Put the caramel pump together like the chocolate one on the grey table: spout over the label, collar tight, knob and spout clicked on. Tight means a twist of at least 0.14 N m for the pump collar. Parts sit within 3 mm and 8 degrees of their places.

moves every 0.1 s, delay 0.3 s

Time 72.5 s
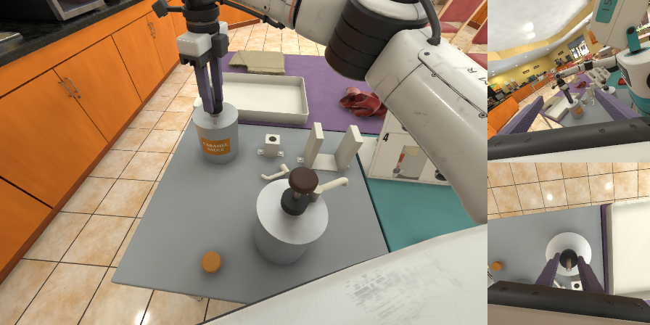C551 R479574362500600501549499587045e537519317 L396502265577510563558531424128e370560194 E483550

R500508500499553500500
R500508500499553500500
R500508500499553500500
R500508500499552500500
R500508500500552500500
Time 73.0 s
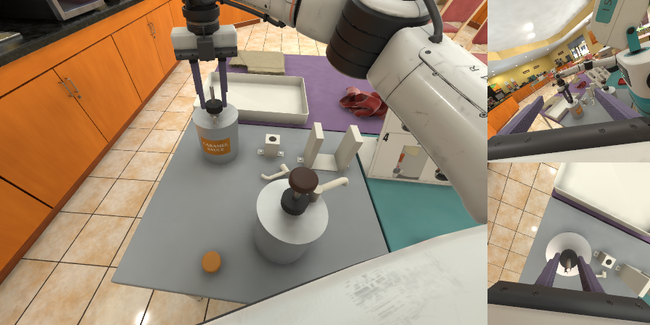C551 R479574362500600500600500505045e537518317 L396502265577510563558531424128e370560194 E483550

R500508500500553500500
R500508500499553500500
R500508500499541500500
R500507500499520500500
R500507500
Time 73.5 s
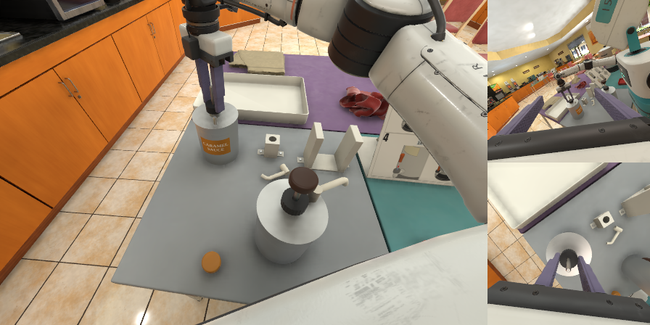C551 R479574362500600501557501418045e538518317 L396502265577510563558531424128e370560194 E483550

hold
hold
R501507500500504500500
R501507500499507500500
R501505500499505499500
R501503500
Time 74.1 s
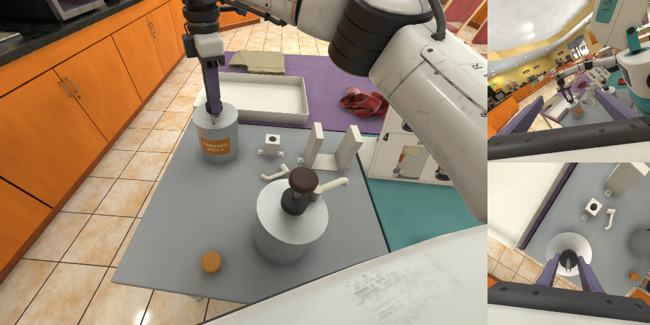C551 R479574362500600500533501406045e538517317 L396502265577510563558531424128e370560194 E483550

R501501500
R501499500
hold
hold
R501499500500500500510
R500499499500500500509
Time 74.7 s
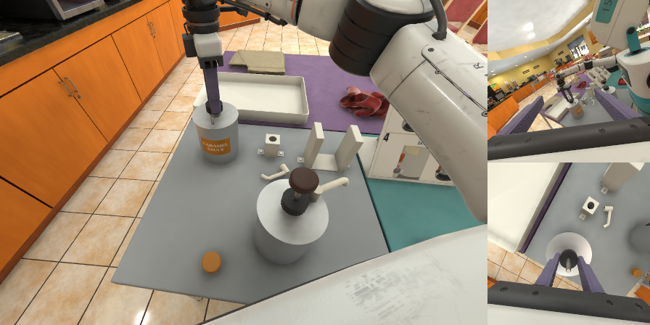C551 R479574362500600500527500404045e538517316 L396502265577510563558531424128e370559193 E483550

hold
hold
R500500500
hold
hold
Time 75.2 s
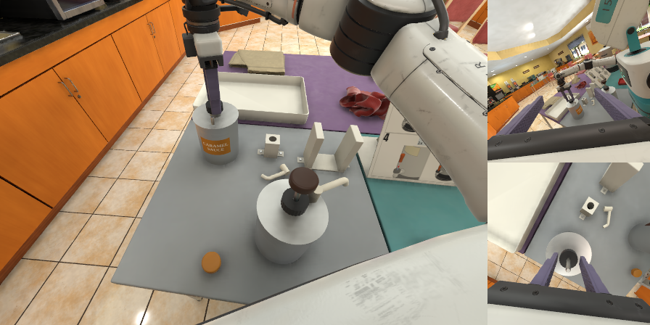C551 R479574362500600500527500404054e538517316 L396502265577510563558531424128e370559193 E483550

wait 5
R500501500
hold
hold
hold
R500501500500500500460
R500501500500500500460
